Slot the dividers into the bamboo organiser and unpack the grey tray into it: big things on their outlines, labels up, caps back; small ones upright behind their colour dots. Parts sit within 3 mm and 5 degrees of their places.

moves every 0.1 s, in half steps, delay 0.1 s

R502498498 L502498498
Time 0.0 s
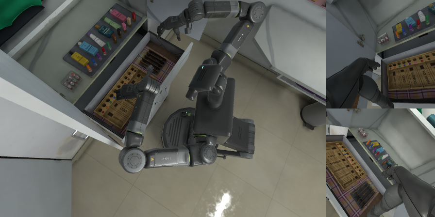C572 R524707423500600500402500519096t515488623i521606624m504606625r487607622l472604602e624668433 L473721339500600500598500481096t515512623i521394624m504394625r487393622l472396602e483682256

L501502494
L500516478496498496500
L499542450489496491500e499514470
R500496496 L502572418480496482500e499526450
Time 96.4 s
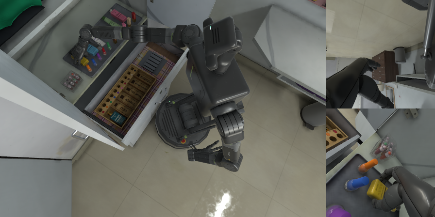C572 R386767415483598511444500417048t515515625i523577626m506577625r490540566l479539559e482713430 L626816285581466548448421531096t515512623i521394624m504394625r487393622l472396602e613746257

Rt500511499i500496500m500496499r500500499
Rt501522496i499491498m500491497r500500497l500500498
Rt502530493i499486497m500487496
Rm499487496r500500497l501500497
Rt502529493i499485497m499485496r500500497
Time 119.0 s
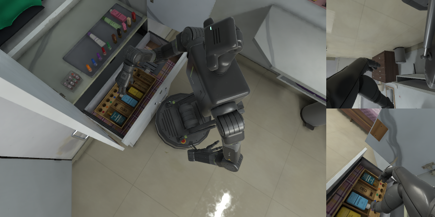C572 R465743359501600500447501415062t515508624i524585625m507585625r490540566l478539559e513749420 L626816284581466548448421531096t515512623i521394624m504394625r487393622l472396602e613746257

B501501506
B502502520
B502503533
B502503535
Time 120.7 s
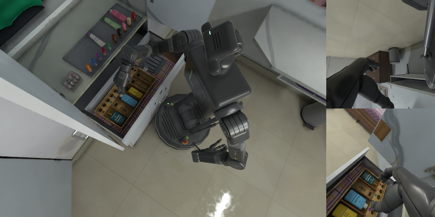C572 R462743366500600503453503412062t515508624i524585625m507585625r490540566l478539559e509742436 L631816288576466556445421526096t515512623i521394624m504394625r487393622l472396602e621746259

R485498609506504501500e544478563
R487500607506502501500e545480553
R485500607508502501500e542482544
R485500607508504501500
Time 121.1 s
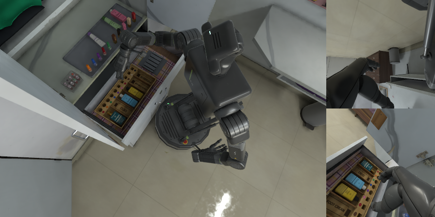C572 R459743387499600507451505413062t515508624i524585625m507585625r490540566l478539559e517738445 L631816288576466556445421526096t515512623i521394624m504394625r487393622l472396602e621746259

R485500609506504501500
R485498609506504501500
R485498607508502501500
R485500609508502501500
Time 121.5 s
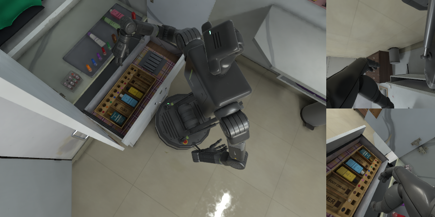C572 R456743413498599511449509415062t515508624i524585625m507585625r490540566l478539559e526734454 L631816288576466556445421526096t515512623i521394624m504394625r487393622l472396602e621746259

R487500607508504501500
R487498607508504501500
R485498605508502501500e505486513
R485498607508504501500
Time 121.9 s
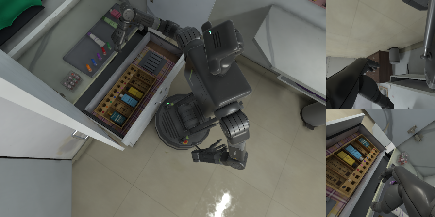C572 R453743437497599516447512416062t515508624i524585625m507585625r490540566l478539559e529730458 L631816288576466556445421526096t515512623i521394624m504394625r487393622l472396602e621746259

R485498607506504503500
R485498607506504501500
R485498607508502501500
R487498607508502501500
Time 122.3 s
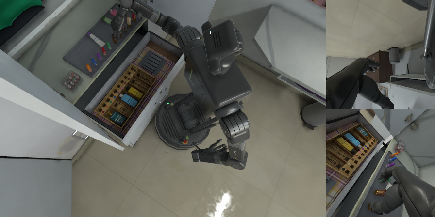C572 R450743457497598519445514418062t515508624i524585625m507585625r490540566l478539559e528727461 L631816288576466556445421526096t515512623i521394624m504394625r487393622l472396602e621746259

R487498605508504501500
R485498605508504503500
R485498607508504503500
R485498607508504501500
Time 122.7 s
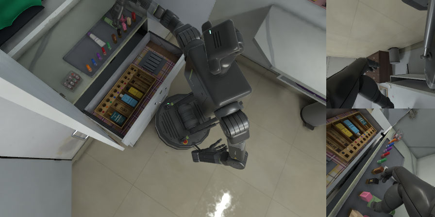C572 R446743484496597524443517420062t515508624i524585625m507585625r490540566l478539559e523716466 L631816288576466556445421526096t515512623i521394624m504394625r487393622l472396602e621746259

R486506603508504501500
R486516597508502501500
R491524571506502501500
R493526546
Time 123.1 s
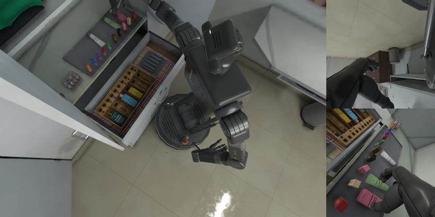C572 R443746505496596527441520422062t515508624i524585625m507585625r490540566l478539559e516705468 L631816288576466556445421526096t515512623i521394624m504394625r487393622l472396602e621746259

R496518522504500500500
hold
hold
hold
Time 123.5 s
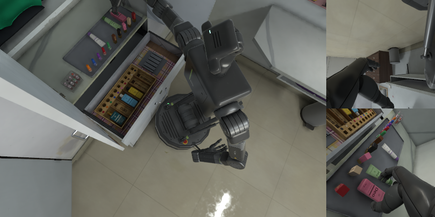C572 R443749510496596529441521422062t515508624i524585625m507585625r490540566l478539559e514703468 L631816288576466556445421526096t515512623i521394624m504394625r487393622l472396602e621746259

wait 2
R498496496
hold
R500496496
hold
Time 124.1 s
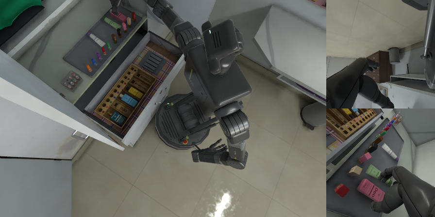C572 R443749509496596529441521422062t515508624i524585625m507585625r490540566l478539559e514704468 L631816288576466556445421526096t515512623i521394624m504394625r487393622l472396602e621746259

hold
R500524496500502500500
R500550496t500503500i500497500m500497500
R500566496t500505500i500495500m500495500
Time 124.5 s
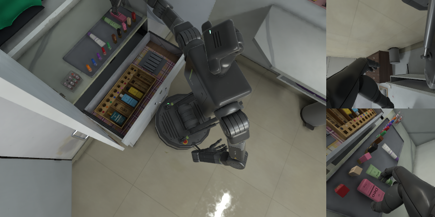C572 R443752509496596529440521423062t515508624i524585625m507585625r490540566l478539559e514706467 L631816288576466556445421526096t515512623i521394624m504394625r487393622l472396602e621746259

R500564496t500503500i500498500m500499500
R500558496t500511499i499494500m500495499r500500498l500500499
R500544498t500501500i500499500m500499500r499500500l501500500
R500524498t500508499i500495500m500494499r500500499l501500499
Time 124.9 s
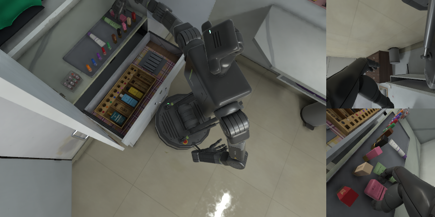C572 R443766509496596529440521423049t515516624i524579625m507580625r490540565l478539559e513710465 L631816288576466556445421526096t515512623i521394624m504394625r487393622l472396602e621746259

Rt500497500i500501500m500501500r500500501l500500501
Ri500502500
Rt500504500i500498500m500499500
Rt501517498i500493500m500492499r500500498l501500498
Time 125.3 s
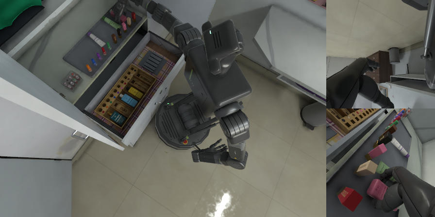C572 R443767509496596529440521423050t515514624i523578625m507580625r490540566l478539560e512710465 L631816288576466556445421526096t515512623i521394624m504394625r487393622l472396602e621746259

Rt502527495i499487499m499487498r500500497
Rt502528493i499485498m499487497r500500497l501500497
R500502500t502528493i499484497m499486496r500500497l501500497
Ri499484497m500486496r500500497
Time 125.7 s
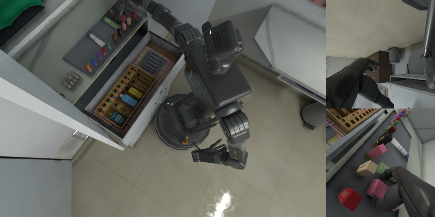C572 R443767509496596529440520423044t515518624i523577625m506577625r490540563l479539557e512710465 L631816288576466556445421526096t515512623i521394624m504394625r487393622l472396602e621746259

Rr500500497l500500498
Rt502529492r500500497l500500498
hold
R500498500r500501497l500501498
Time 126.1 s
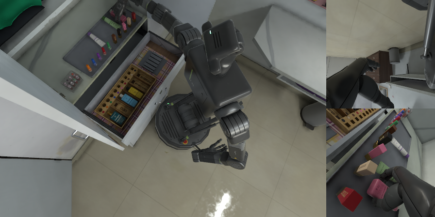C572 R443767509496596529440520423044t515518624i524577625m507577625r490540559l479539554e512710465 L631816288576466556445421526096t515512623i521394624m504394625r487393622l472396602e621746259

R500478500
R498452498
R495422491t502528493r499501499l500501499
R490406483
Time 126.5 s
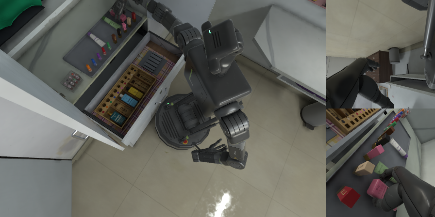C572 R443761509496596529440521423043t515519624i524577625m507577625r490541557l479540552e514708466 L631816288576466556445421526096t515512623i521394624m504394625r487393622l472396602e621746259

R481406468
R471414453500498500500r500502499l500501499
R460444436e496490502
R450472423500496500500
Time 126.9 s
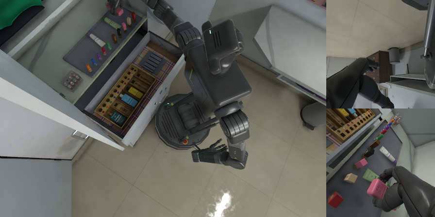C572 R438743501496596529441521422043t515518624i524577625m507577625r490543556l478542551e514705468 L631816288576466556445421526096t515512623i521394624m504394625r487393622l472396602e621746259

R444494414500496500500
R446504414500496502500
R453530425500496502500
R460558438
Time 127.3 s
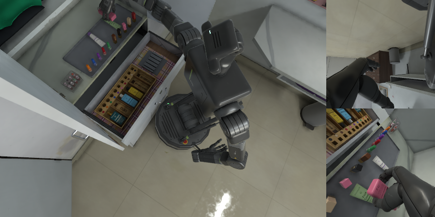C572 R429742486495595530443522421043t515518624i524577625m507577625r490543556l478542551e512706466 L631816288576466556445421526096t515512623i521394624m504394625r487393622l472396602e621746259

R472578457498498500500
R483586472t503528492
R491570485
R497550494
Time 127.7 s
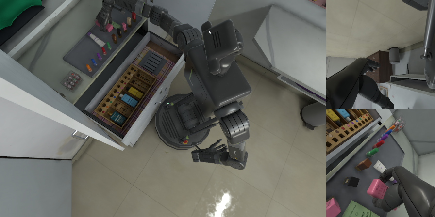C572 R423757476495596529444521420043t515518624i524577625m507577625r490543556l478542551e508712462 L631816288576466556445421526096t515512623i521394624m504394625r487393622l472396602e621746259

R498534498
R500528498t503521495i499488498m499489497
R500514498t501507499i500496499m500496499
Rt500499500i500501500m500501500
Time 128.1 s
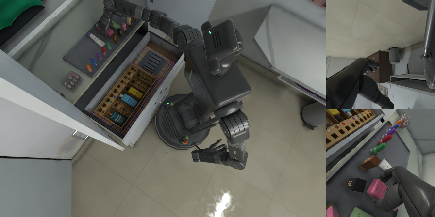C572 R423767475495596529444521420044t515518624i524577625m507577625r490543556l478542551e508716459 L631816288576466556445421526096t515512623i521394624m504394625r487393622l472396602e621746259

Rt499499500i500501500m500502500
R498498498t499499500i500502500m500502500
Rt499499500i500502500m500502500
Rt500494500i500505500m500505500r500499501l500499501
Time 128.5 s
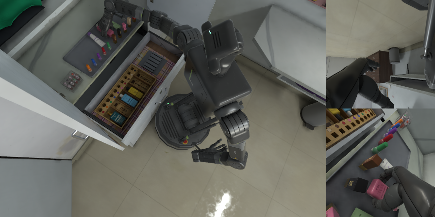C572 R422767475495596529444521420049t515516624i524579625m507579625r490543556l478542551e508716459 L631816288576466556445421526096t515512623i521394624m504394625r487393622l472396602e621746259

Rm500504500r500499502
Rt500497500m500501500r500498506l501498505
Rr500499504l501499503
R500498498500498500500i500502500r500497504l501499505
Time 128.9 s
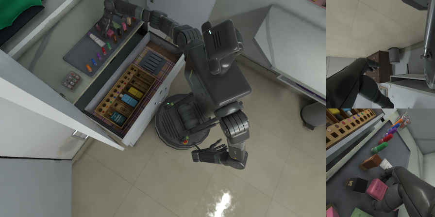C572 R422767475494596529444521420057t515511624i524582625m507583625r490542558l478541553e508716459 L631816288576466556445421526096t515512623i521394624m504394625r487393622l472396602e621746259

R500498498496498504500r500499505l500499504
R500496500489498509500l500499504
R502496502483496512500i500499500r500501503
R502494504478494514500i500498500
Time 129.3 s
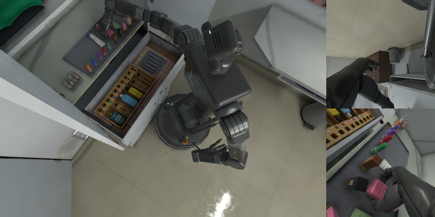C572 R422767475490597523444514418057t515511624i524584625m507582625r490540565l478539559e509717459 L631816288576466556445421526096t515512623i521394624m504394625r487393622l472396602e621746259

R502494502483494510500
R500496500489496507500
R498496498493498505500
hold
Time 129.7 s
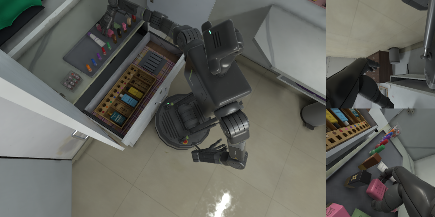C572 R423766476483598511447500415056t515511624i524582625m507582625r490540566l478539559e509718459 L631816288576466556445421526096t515512623i521394624m504394625r487393622l472396602e621746259

hold
R500500498t500503500i500497500m500497500
Rt500505500i500495500m500495500
Rt500505500i500495500
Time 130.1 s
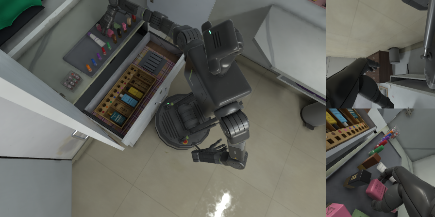C572 R422766476482598511447499415053t515512624i524581625m507581625r490540566l478539559e509718459 L631816288576466556445421526096t515512623i521394624m504394625r487393622l472396602e621746259

Rt500505500i500495500m500495500
Rt500504500i500495500m500495500
Rt500499500i499500500m500499500
Rt501510499i499496500m499497499r500500499l501500499
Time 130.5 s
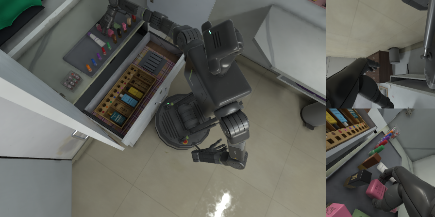C572 R422766476482598511447499415045t515515624i524576625m507576625r490540566l478539559e509718459 L631816288576466556445421526096t515512623i521394624m504394625r487393622l472396602e621746259

Rt502522496i499491499m499492498r500500497l501500497
Rt502530492i499486497m499487496
Rt502528493r500500497l501500497
Rt502528493i499484497m500485496r500500497l501501497
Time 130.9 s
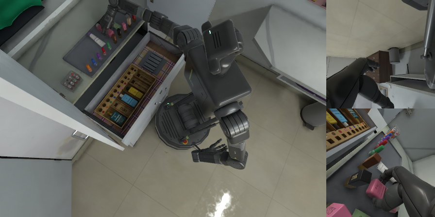C572 R423766476482598511447500415043t515518624i523576626m506576625r490540563l479539557e509718459 L631816288576466556445421526096t515512623i521394624m504394625r487393622l472396602e621746259

hold
Ri499484497r500500497l500500498
R500494498t502529492l500500498
R500472498r500501497
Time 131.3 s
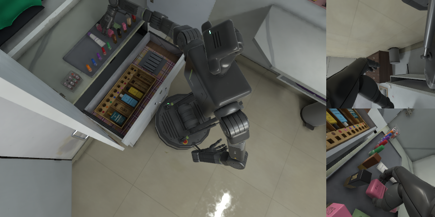C572 R422766476482598511447499415042t515518624i524575625m507575625r490540560l479540554e509718459 L631816288576466556445421526096t515512623i521394624m504394625r487393622l472396602e621746259

R498444496
R501416488l500501499
R504400476500500498500r499501499
R508396463
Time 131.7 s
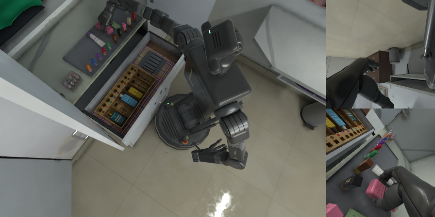C572 R423753474482598511447500415042t515518624i524575625m507575625r490541557l479540552e511714462 L631816288576466556445421526096t515512623i521394624m504394625r487393622l472396602e621746259

R509402451498500498500
R515424431r500501499l500501499
R519444411498500496500
R522468398496500496500
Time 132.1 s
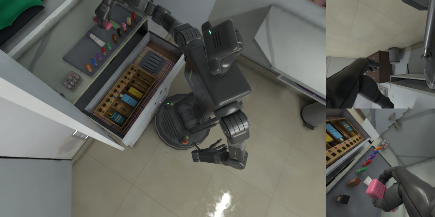C572 R426735462483598510447500415042t515518624i524575625m507575625r490542556l478541551e514713464 L631816288576466556445421526096t515512623i521394624m504394625r487393622l472396602e621746259

R523480394496500496500e515520495
R523484392496500496500
R523484390496500496500
R523486392496500496500
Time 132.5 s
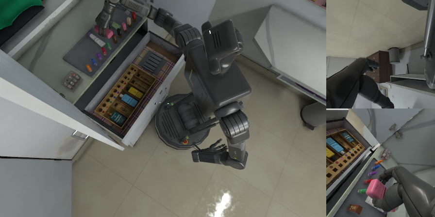C572 R432730440487599509447500415042t515518624i524575625m507575625r490542556l478542551e516717463 L631816288576466556445421526096t515512623i521394624m504394625r487393622l472396602e621746259

R523484392496500496500
R523484392496500496500
R523488394496500498500
R523506396496498498500
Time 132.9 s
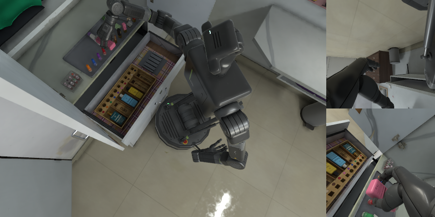C572 R437728420490599507447501415042t515518624i524575625m507575625r490542556l478542551e514717462 L631816288576466556445421526096t515512623i521394624m504394625r487393622l472396602e621746259

R522526398496498496500
R522548404496500496500
R519560411496500498500
R519568413496500498500
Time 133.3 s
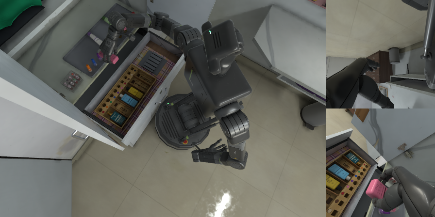C572 R442733399492600506447501415042t515518624i524575625m507575625r490542556l478542551e511719459 L631816288576466556445421526096t515512623i521394624m504394625r487393622l472396602e621746259

R517566415498500498500
R519568415498500498500
R518568417498500498500
R519568415496500498500e499556448
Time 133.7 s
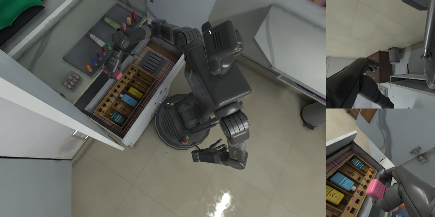C572 R447750379495600504447501415042t515518624i524575625m507575625r490542556l478542551e510730450 L631816288576466556445421526096t515512623i521394624m504394625r487393622l472396602e621746259

R519568415496500498500e502556442
R519566415498500498500e504552440
R519568415498500498500
R519568415498500498500
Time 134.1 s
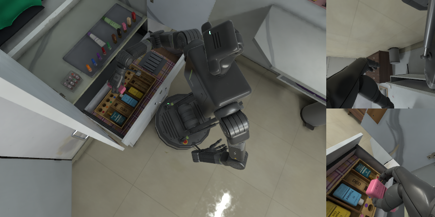C572 R452764361497600502447500415042t515518624i524575625m507575625r490542556l478542551e511741437 L631816288576466556445421526096t515512623i521394624m504394625r487393622l472396602e621746259

R518568419498500498500
R517576429498500498500
R512580445498500498500
R507570469
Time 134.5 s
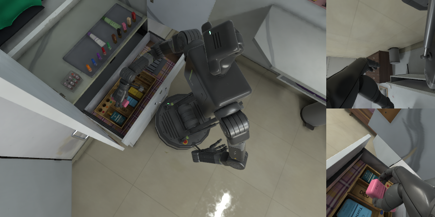C572 R456780345499600501447501415042t515518624i524575625m507575625r490542556l478542551e513749425 L631816288576466556445421526096t515512623i521394624m504394625r487393622l472396602e621746259

R503554488
R500528498
hold
hold
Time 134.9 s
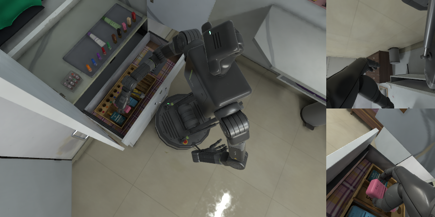C572 R457790342499600501447500415042t515518624i524575625m507575625r490542556l478542551e516750424 L631816288576466556445421526096t515512623i521394624m504394625r487393622l472396602e621746259

hold
R498500502
R498502502
R491516505500498500500
R487532509
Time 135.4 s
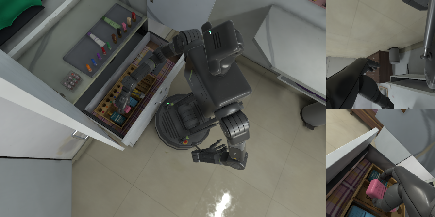C572 R456791342499600501447500415042t515518624i524575625m507575625r490542556l478542551e516750424 L631816288576466556445420526096t515512623i521394624m504394625r487393622l472396602e621746259

R489544507500498500500
R496546504
R500540500
R500528500
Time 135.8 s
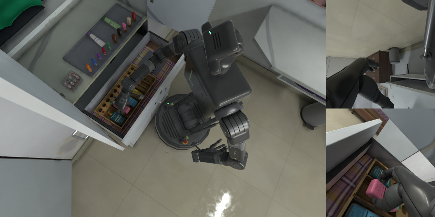C572 R455800343499600501448500414042t515518624i524575625m507575625r490542556l478542551e517751423 L631816288576466556445421526096t515512623i521394624m504394625r487393622l472396602e621746259

R500514500
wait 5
R498500502
hold
R500500502
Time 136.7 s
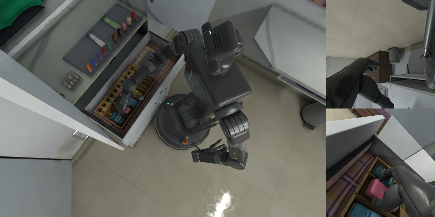C572 R455802344499600501448500414042t515518624i524575625m507575625r490542556l478542551e517751423 L631816288576466556445421526096t515512623i521394624m504394625r487393622l472396602e621746259

hold
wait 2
R498500498t503522495i498488498m499489497
Rt501508499i499496499m500496499
Rt500499500i500501500m500501500
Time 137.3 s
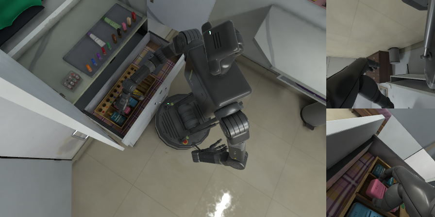C572 R455802343499600501448500414043t515518624i524575626m506575625r490542556l478542551e517751423 L631816288576466556445421526096t515512623i521394624m504394625r487393622l472396602e621746259

R500498500t499499500i501501500
Rt499499500i501502500m500502500
Rt500499500i500502500m500502500
Rt500495500i500505500m500505500r500499501l500499501
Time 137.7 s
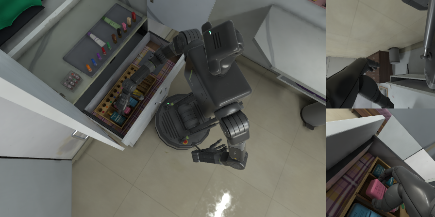C572 R455802343499600501448500414047t515515625i524578625m507578625r490542556l478542551e517751423 L631816288576466556445421526096t515512623i521394624m504394625r487393622l472396602e621746259

Rt500496500i500503500m500504500r500497503
Rt500498500m500502500r500499506l501498505
Ri499500500r500499505l501499504
R498496500t500501500l501498504
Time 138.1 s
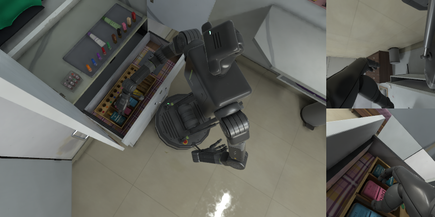C572 R455802343499600501448500414055t515512625i524581626m507581625r490540559l478540553e517751423 L631816288576466556445421526096t515512623i521394624m504394625r487393622l472396602e621746259

R498476500r500500502l501499503
R498454500r500500502
R498446502r500500502l500500502
R498454502r500500502
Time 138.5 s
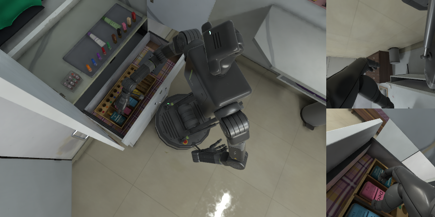C572 R455797343499600501448500415054t515513625i523581625m507581625r490540564l479538558e516750424 L631816288576466556445421526096t515512623i521394624m504394625r487393622l472396602e621746259

R498472500r500500502
R498490500l500501501
hold
hold
